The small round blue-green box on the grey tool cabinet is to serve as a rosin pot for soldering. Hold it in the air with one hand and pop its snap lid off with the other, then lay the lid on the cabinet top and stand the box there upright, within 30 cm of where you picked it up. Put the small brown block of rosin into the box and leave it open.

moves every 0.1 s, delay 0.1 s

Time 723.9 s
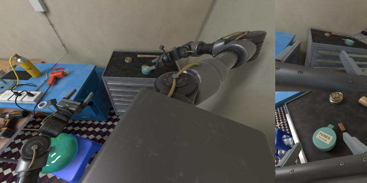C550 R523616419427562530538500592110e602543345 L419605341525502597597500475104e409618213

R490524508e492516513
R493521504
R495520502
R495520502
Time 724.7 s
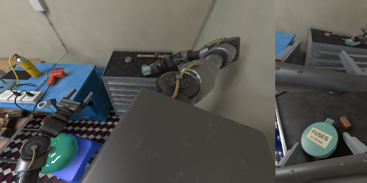C550 R519629421427562530538500592091e596551353 L419605341525502597597500475104e409617213

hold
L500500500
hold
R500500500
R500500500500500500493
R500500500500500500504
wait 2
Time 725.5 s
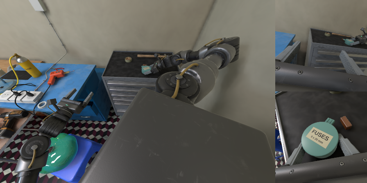C550 R519629421427562530539500592080e596551353 L419605341525502597597500475104e409617213

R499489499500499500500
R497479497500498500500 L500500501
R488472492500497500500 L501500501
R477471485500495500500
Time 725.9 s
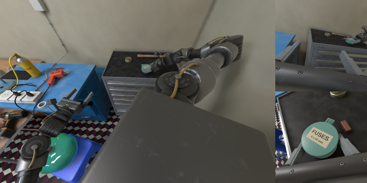C550 R516622420427562529536500593081e597547352 L419605342525502597597500475104e409617213

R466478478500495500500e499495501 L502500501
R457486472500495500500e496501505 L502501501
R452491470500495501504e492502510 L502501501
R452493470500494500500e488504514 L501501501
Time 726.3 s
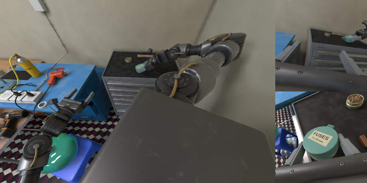C550 R500615409425562523530500596082e595547354 L420606342525502597597500475104e409618214

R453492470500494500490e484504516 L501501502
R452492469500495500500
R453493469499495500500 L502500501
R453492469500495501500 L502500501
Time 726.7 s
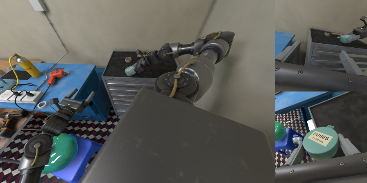C550 R477612395423562516521500598081e588548362 L421606343525502597597500475104e410618214

R453492470500495500500 L502501501
R452492469500495500500 L501501501
R452492469500495500504 L501501501
R453493470500495500500 L501500501
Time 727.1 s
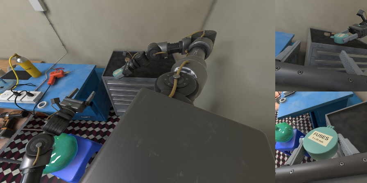C550 R457609382422562511514500599081e574550372 L422606344525502597597500475104e410618215

R453492469500494500500 L502500501
R453492469500495501500 L502501501
R454492469500495501500 L501501501
R455493470500495500500e448501517 L501500501
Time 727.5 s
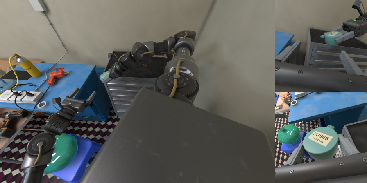C550 R437606369421561505506500600081e554553381 L422606344525502597597500475104e411618215

R462493476500496500500 L501500501
R472494482500497500500
R487498490
hold
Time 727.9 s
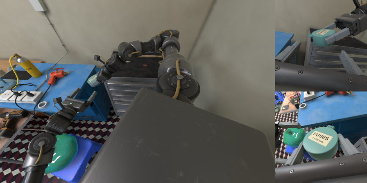C550 R427604363421562502503500600081e540553385 L423607344525502597597500475104e411618216

hold
hold
R499499500500500503500 L502500506
R498498500501500506500 L503500514
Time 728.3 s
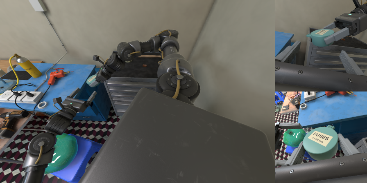C550 R427604363420559502503500600081e541553385 L423607346525502597597500475104e412618217

R499497500501500510500 L506500522
R500497500501499514500 L507500527e511491526
R500496500501499515500 L508499529
R499496500501500515500 L507500527
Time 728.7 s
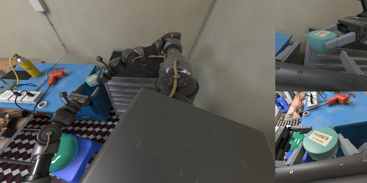C550 R426603363410543503502499600081e546556383 L426607357525502597597500475104e415613227

R499496500501500512500 L506500524
R499497500501500509500 L505500520e502484518
L504500514e498486512
R500499499 L502499509500500500472e498490508
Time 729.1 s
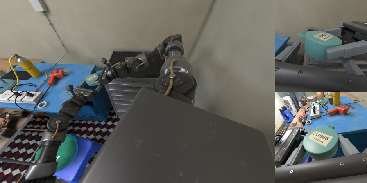C550 R426602363406534503503498600081e548559382 L428607365525502597597500475104e417607234

L501499504
L500500502
hold
hold
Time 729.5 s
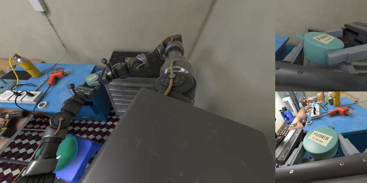C550 R426602363406534503503498600081e549558382 L428607366525502597597500475080e417606236

L500500500500499500493
hold
hold
L500499500500500500500
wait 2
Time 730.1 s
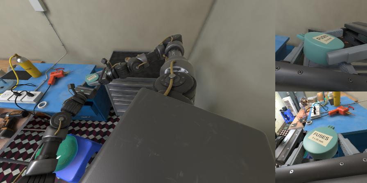C550 R426602363406534503502498600081e549558382 L428607366525502597597500475080e417606236

R500500500500501500512 L500500500
hold
hold
R500500499
R500499499500500499500
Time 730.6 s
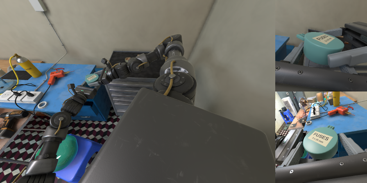C550 R426602363406534504503498600093e548559382 L428607366525502597597500475080e417606236

R500498499499500496500
R499495500499500492500
R499493500499500488500
R499492499499500486500
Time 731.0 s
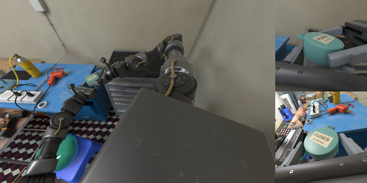C550 R426601363409541503503499600093e547556383 L428607366525502597597500475080e417606236

R499493499499500485500
R500493500499500486500
R501495501499500489500
R501497501500500493484
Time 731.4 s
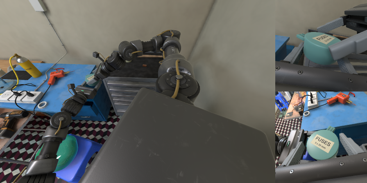C550 R426598363419558502503500600093e540552385 L428607366525502597597500475080e417606236

hold
hold
hold
R499500500
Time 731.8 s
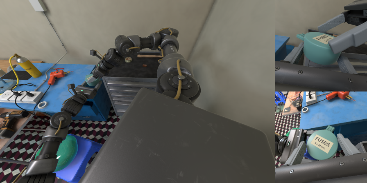C550 R426597363421562502503500600081e539551385 L428607366525502597597500475080e417606236

hold
R500500500500500500494
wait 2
R500497499
R499494499
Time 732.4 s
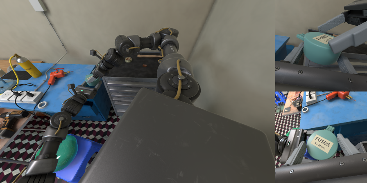C550 R426597363421562502503500600081e539551385 L428607366525502597597500475080e417606236

R499492499
R500490500
R500490500
R500490500
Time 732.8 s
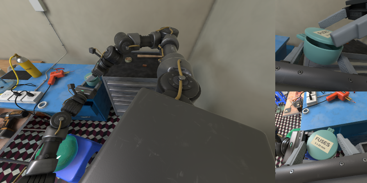C550 R426593363421562502503500600081e538550385 L428607366525502597597500475080e417606236

R500489499
R500489499
R500493499
hold
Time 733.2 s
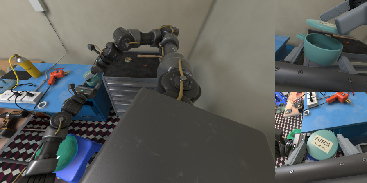C550 R426589363421562502502500600081e538548385 L428607366525502597597500475080e417606236

R500499500
hold
R501500501
R503500508
R507501518500499500500
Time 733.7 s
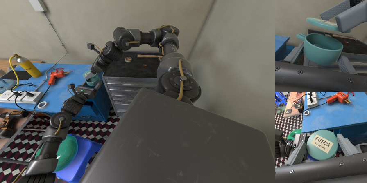C550 R426589364421562502503500600081e539548385 L428607366525502597597500475080e417606236

R512503529500498500500
R516504536500497500500
R517507539500497500500
R516509539500497500500
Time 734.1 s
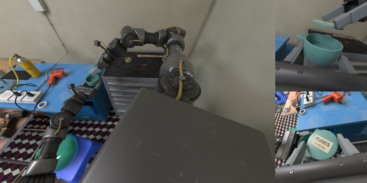C550 R433592381421562498498500600081e549550383 L428607366525502597597500475080e417606236

R516512539500497500500
R516514537500497500500
R516517536500498500500
R515519536501498500500
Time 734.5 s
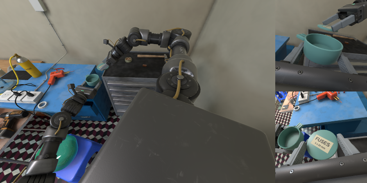C550 R439597394421562495494500600081e554551381 L428607366525502597597500475080e417606236

R514522535501497500500
R514524534500497500500
R512523530500498500500
R511521527500498500500
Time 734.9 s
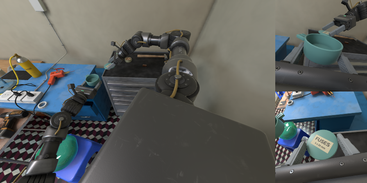C550 R445607409422562492490500599081e553553381 L428607366525502597597500475080e417606236

R511522527500498500500
R512526528500498500500e488502504
R511535525501498500500e485506504
R508539520501498500500
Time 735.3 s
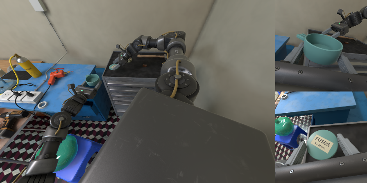C550 R450618420422561489486500599081e548554383 L428607366525502597597500475080e417606236

R505535511
R501521504
R500511499
R500506499500500500524
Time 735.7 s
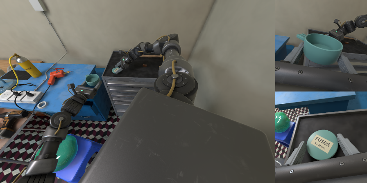C550 R451629423422562488485500599081e544558383 L428607366525502597597500475080e417606236

hold
R500501500
hold
hold
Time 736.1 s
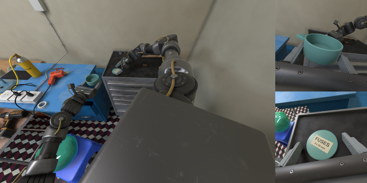C550 R451630423422562488485500599105e543559384 L428607366525502597597500475080e417606236

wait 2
R500489499
R500477498
R498466489
R495461478
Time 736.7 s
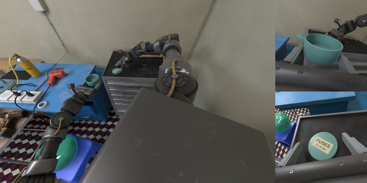C550 R451624422422562488485500599105e547556383 L428607366525502597597500475080e417606236

R493461468500499499500
R491464462
R490466459500499499500
R490467458500498499500
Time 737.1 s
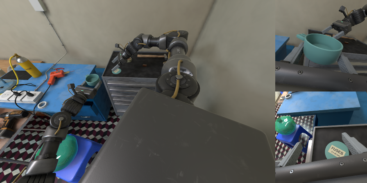C550 R447606406423563488485500599105e554552381 L428607366525502597597500475080e417606236

R490470458
R490472457
R489476455500499499500
R489480454500498499500
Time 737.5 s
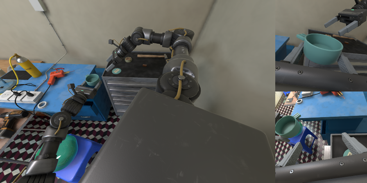C550 R443595391423563487483500599105e556550380 L428607366525502597597500475080e417606236

R488487452
R489493452
R490496459500499499500
R493498469
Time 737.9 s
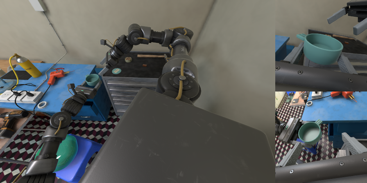C550 R438590369425564486482500598105e552549382 L428606366525502597597500475080e417606236

R496500484
hold
hold
hold
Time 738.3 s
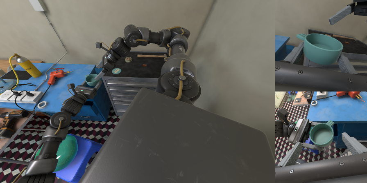C550 R437590365425565486481500598105e551549382 L428607366525502597597500475080e417606236

R494504499e496497500
R487508497
R482512497
R481516497
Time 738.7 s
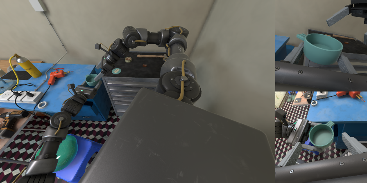C550 R433594364425565486481500598105e546549383 L428607366525502597597500475080e417606236

R483516497
R487514497
R492510498
R496506498500500500473
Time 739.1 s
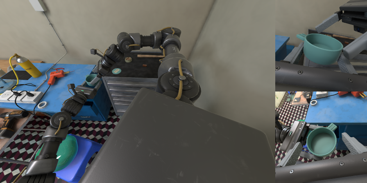C550 R427600363425565486481500598105e540551385 L428607366525502597597500475080e417606236

R498503499
hold
hold
hold
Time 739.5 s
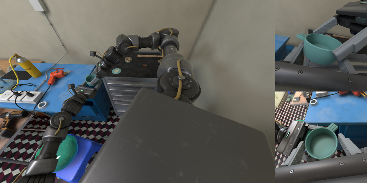C550 R426601363425565485481500598081e539551385 L428607366525502597597500475080e417606236

hold
R499499500500500501496
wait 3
L501500499500500500525
hold
